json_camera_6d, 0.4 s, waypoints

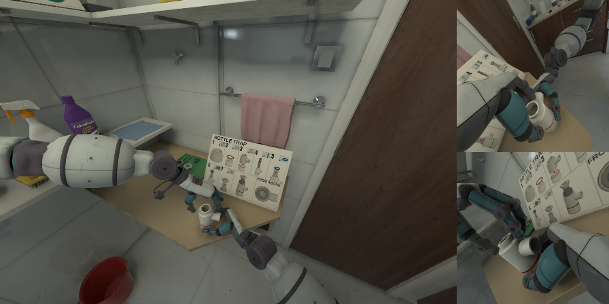R -88 307 673, -95 19 26, 11 -56 82, 58, tips 22 19 153, 31 96 155, 6 98 154. L -97 228 619, -1 83 56, -99 6 -11, 69, tips 21 -13 153, 33 -102 155, 9 -103 154. Base. Camera 662, 0 -82 -57
{"right": {"position": [-0.088, 0.307, 0.673], "rotation": [-0.303, -0.802, -0.514, 0.106, -0.565, 0.818], "gripper": 0.058, "thumb": [0.022, 0.019, 0.153], "index": [0.031, 0.096, 0.155], "middle": [0.006, 0.098, 0.154]}, "left": {"position": [-0.097, 0.228, 0.619], "rotation": [0.124, 0.556, -0.822, -0.992, 0.065, -0.105], "gripper": 0.069, "thumb": [0.021, -0.013, 0.153], "index": [0.033, -0.102, 0.155], "middle": [0.009, -0.103, 0.154]}, "base": [0.000, 0.000, 0.000]}

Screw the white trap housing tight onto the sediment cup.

{"right": {"position": [-0.087, 0.310, 0.676], "rotation": [-0.307, -0.802, -0.513, 0.107, -0.564, 0.819], "gripper": 0.043, "thumb": [0.020, 0.055, 0.144], "index": [0.030, 0.073, 0.150], "middle": [0.007, 0.085, 0.151]}, "left": {"position": [-0.095, 0.230, 0.618], "rotation": [0.529, 0.475, -0.703, -0.849, 0.305, -0.432], "gripper": 0.069, "thumb": [0.021, -0.013, 0.153], "index": [0.033, -0.102, 0.155], "middle": [0.009, -0.104, 0.154]}, "base": [0.000, 0.000, 0.000]}
